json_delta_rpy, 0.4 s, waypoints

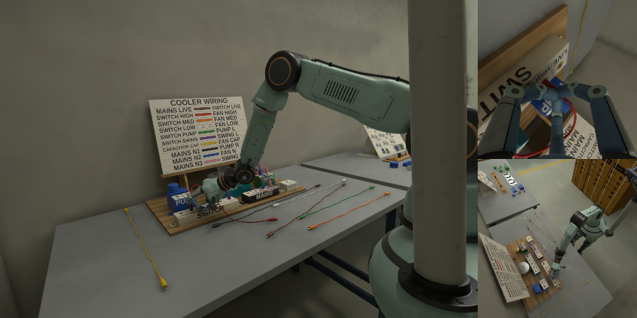R 647 265 876, 63 58 -51, 41 31 86, 0, tips 0 -7 130, 8 2 135, -7 4 135. Base. Camera -175 567 1227, 82 -53 -22, -55 -83 -6

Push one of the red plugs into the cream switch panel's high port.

{"arm": {"position": {"x": 0.1, "y": 0.1, "z": -0.9}, "grip": 0.17, "thumb": {"thumb_x": 0.0, "thumb_y": -14.4, "thumb_z": 3.4}, "index": {"index_x": 9.7, "index_y": 8.3, "index_z": -2.7}, "middle": {"middle_x": -10.0, "middle_y": 6.7, "middle_z": -1.9}}, "base": {"forward": 0.0, "left": -0.1, "turn_left": 0.0}}
